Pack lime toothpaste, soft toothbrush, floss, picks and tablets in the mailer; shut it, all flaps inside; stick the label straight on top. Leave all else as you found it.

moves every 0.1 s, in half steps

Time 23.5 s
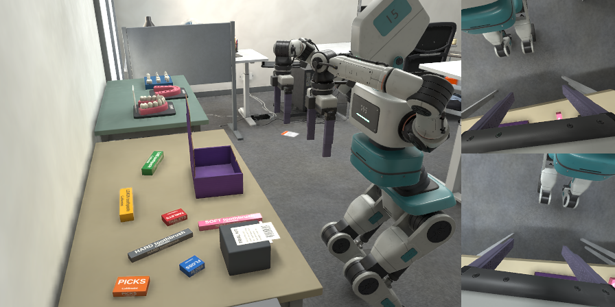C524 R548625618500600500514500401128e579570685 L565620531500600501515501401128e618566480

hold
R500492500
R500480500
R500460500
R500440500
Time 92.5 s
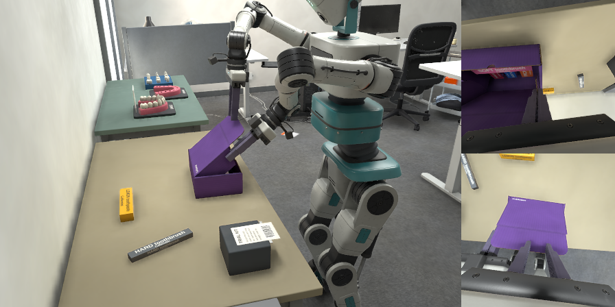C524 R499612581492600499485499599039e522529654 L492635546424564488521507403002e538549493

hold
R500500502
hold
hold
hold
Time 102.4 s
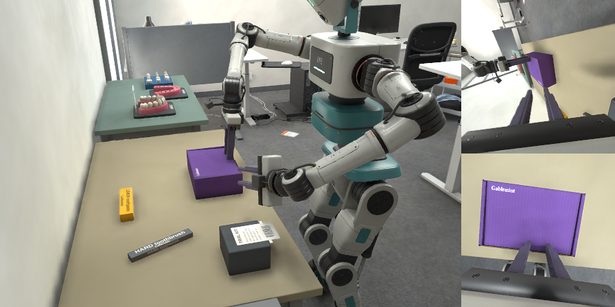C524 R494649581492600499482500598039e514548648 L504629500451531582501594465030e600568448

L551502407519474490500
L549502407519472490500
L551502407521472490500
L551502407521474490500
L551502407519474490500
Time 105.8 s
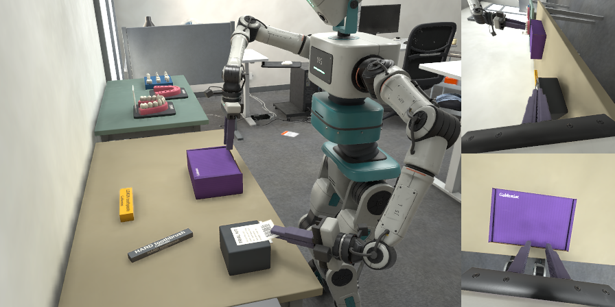C524 R493639581491600498482500598039e516542649 L522648460421516559523597505000e607575448

hold
hold
L502508500500500498500
hold
hold
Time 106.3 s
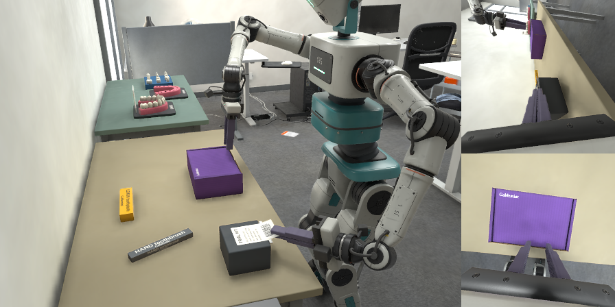C524 R493639581491600498482500598039e516542649 L522648460420515559522597505000e606575449

R487494492500500498483 L502490500
R468488484 L502472498
R447480474501498494500 L502452500
R427474466501498492500 L502438502
R418472463501498494500 L494436513
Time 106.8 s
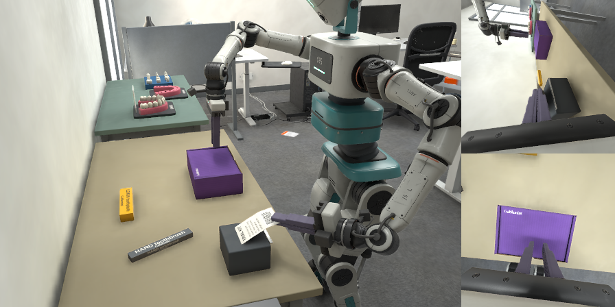C524 R482635576496600499482500598022e515546642 L522638460420516558524597505000e615570449

R420472463501498494500 L491442529
R439478471500498496500 L483462559
R460486481500498498500 L474486586
R479492492 L471498599
L470502603
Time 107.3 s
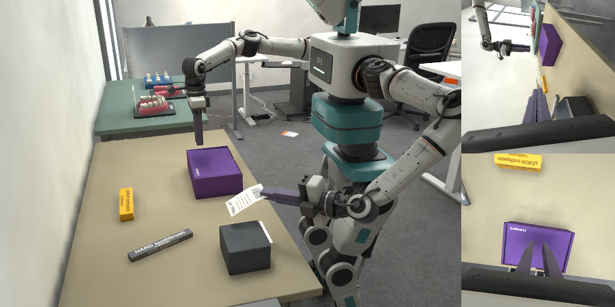C524 R468630570501600500480501598022e515553627 L516630481421516558524597505000e622566450

R498500500 L472502604
L470502603
R498500500 L470502603
L470502601
L470500601500502502500
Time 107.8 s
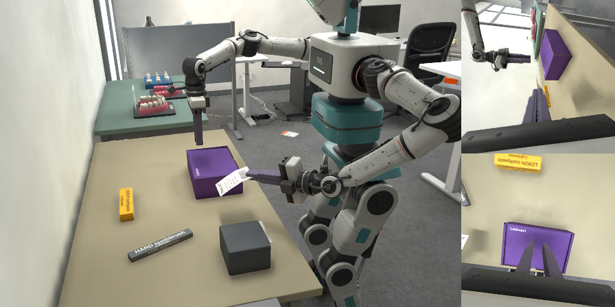C524 R468630570500600500480500598022e515553627 L507631510421516559524597506000e614570448

L470500603
L470502601e429528502
L470502601e423526505
L468502601
L470504601
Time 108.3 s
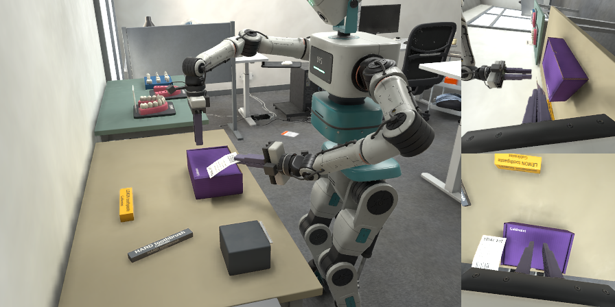C524 R468630569500600500480500598022e515552627 L499631539421516560523597505000e594578450

L470502601
L470502601e405534536
L471502597e403526543
L470502591
L478502572500500498500
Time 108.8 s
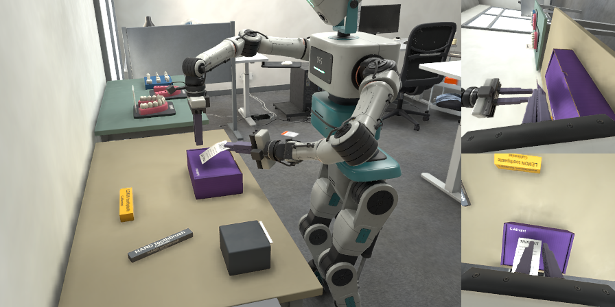C524 R468630570500600500480500598022e515553627 L491632567421516560523597505000e569588461

L487502547
L494500521
hold
hold
hold
L500500500
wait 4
L502500500
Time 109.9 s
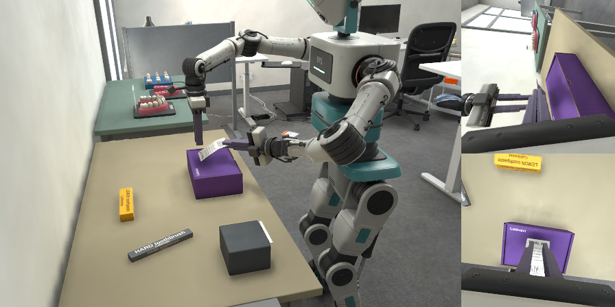C524 R468630569500600500480500598022e515553627 L490632571421516560524597505000e564590465

hold
hold
hold
R500510500 L500510500
R500522500 L500524500
R500538500 L500538500
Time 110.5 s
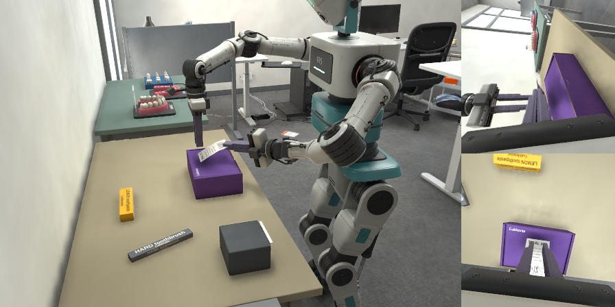C524 R468632570500600500480500598022e515554627 L490634571421516560524597505000e564592466

R500550500 L500548500
R500554500 L502542500e499520510
R500552500 L502530500
R500544500 L500514500
R500532500 L500504500500500500514
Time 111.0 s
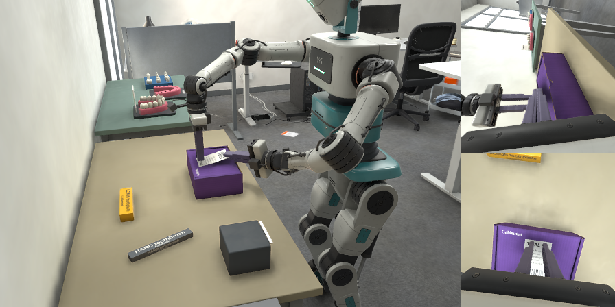C524 R468646570500600500480500598022e514561626 L491643571421516560524597505000e564597468

R500524500
R500518500
R500512500
hold
hold
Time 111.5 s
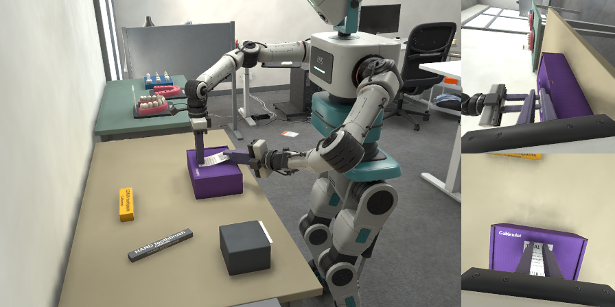C524 R468648570500600500480500598022e514563626 L491643571421516560524597505014e564597468

hold
hold
hold
hold
hold
L494502497
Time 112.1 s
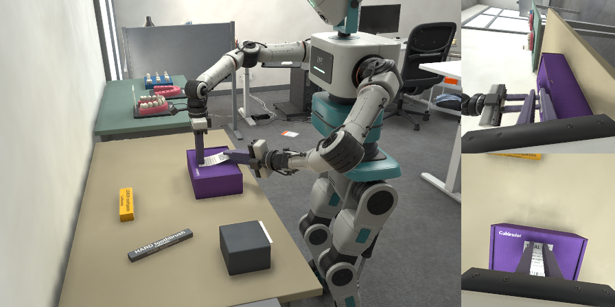C524 R468648570499600500480500598022e514563626 L491643571421516560524597505014e564597468

hold
hold
hold
L507500507
R500510500 L518500516
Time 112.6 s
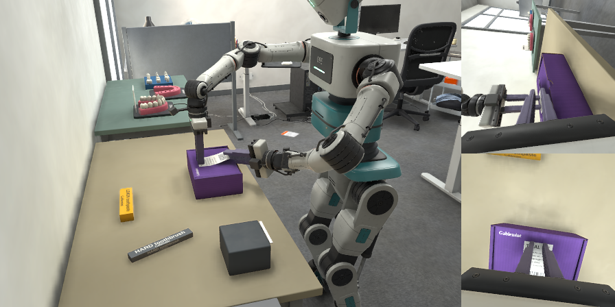C524 R468648570499600500480500598022e514563626 L491643571421516560524597505014e564597468

L533500526
L543500533
L539508533
L527518527
L511524513e492514515
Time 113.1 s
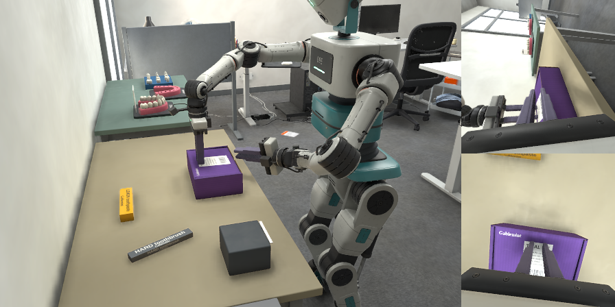C524 R468648570500600500480500598022e514563626 L501646579421516560524597505014e564602472

R502510500 L498524504
R510510501 L494514499
R520510504 L498506500
R537512508
R553512510
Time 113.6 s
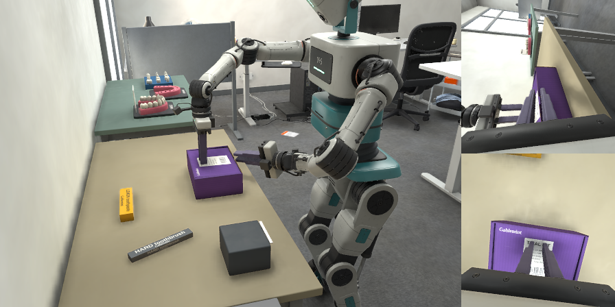C524 R471648570498600499480500598022e514560630 L500649579421516560524597505014e563603473

R561512513
R561512513
R561512513
R561512513e500482520
R561514513
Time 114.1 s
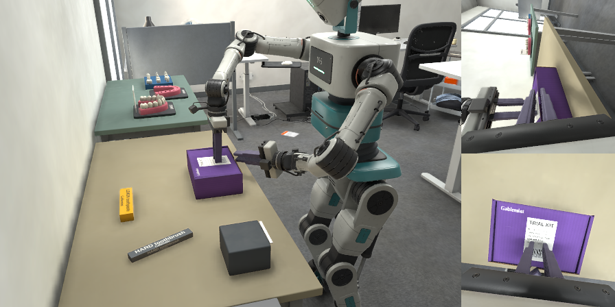C524 R485649573497600499479500598022e513554638 L500648579421516560524597505014e563603473

R559514513
R551514512
R541512509 L502500498
R526496505 L509494493
R513478508501500494540 L518486484500500500536
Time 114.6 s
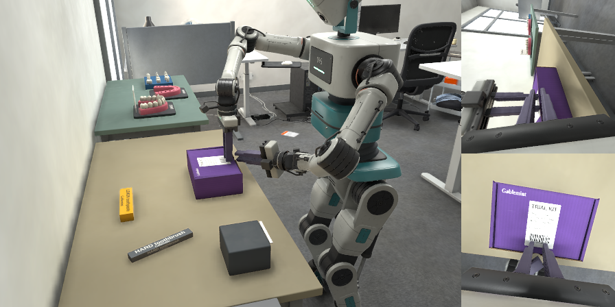C524 R493648575499600500479500598022e514551641 L502648578421516560524597505014e564603472

R492446519500502498540 L520472464
R478426536500500500540 L520460446
R473424547500500498540 L519454436
R470432553500500498531 L515456437
R475450541 L509466453
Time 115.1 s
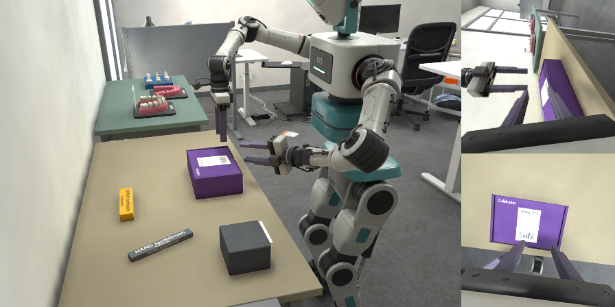C524 R488631585500600499480501598070e516543652 L507638564421516560524597505050e576592459

R485468528 L505478470
R492486513 L502490486
hold
hold
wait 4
L502502500
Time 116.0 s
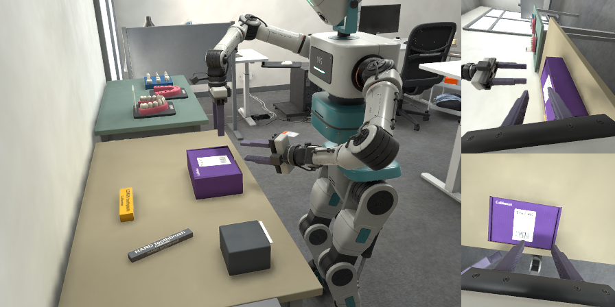C524 R486627588500600500480500598070e517541655 L507635560421516560524597505050e580589457

hold
hold
hold
hold
hold
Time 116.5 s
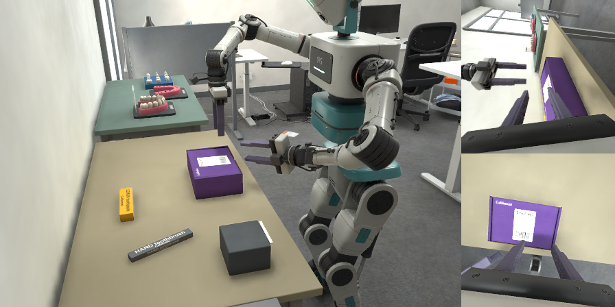C524 R486627588500600500480500598070e517541655 L507635560421516560524597505050e580589457

hold
hold
hold
hold
hold
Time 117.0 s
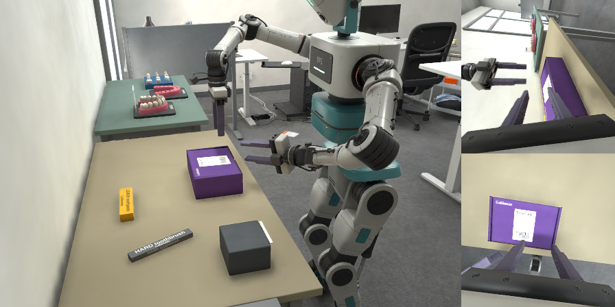C524 R486627588500600500480500598070e517541655 L507635560421516560524597505050e580589457

done
